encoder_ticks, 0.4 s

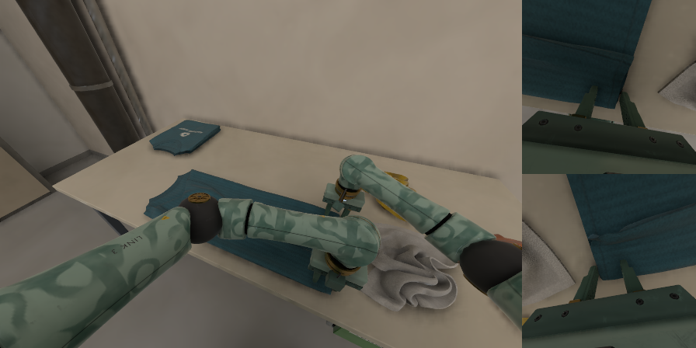R joints 68 28 -62 76 100 -115 -86, 567 -199 837, -1 1 -100, 28 96 1, 40. L joints 77 -11 -93 83 103 -109 114, 353 -137 838, 0 1 -100, -28 -96 0, 41. Torso joints 295. Base. Head 7 40. Camera 168 10 1340, 76 9 -64, 12 -99 0
2823,2367,1346,2908,3184,734,1075,40,2923,1919,995,2998,3226,807,3348,41,295,0,0,2048,2128,2503

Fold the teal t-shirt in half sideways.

2819,2364,1347,2902,3176,741,1068,40,2916,1922,995,2997,3213,815,3340,38,295,0,0,2048,2129,2503
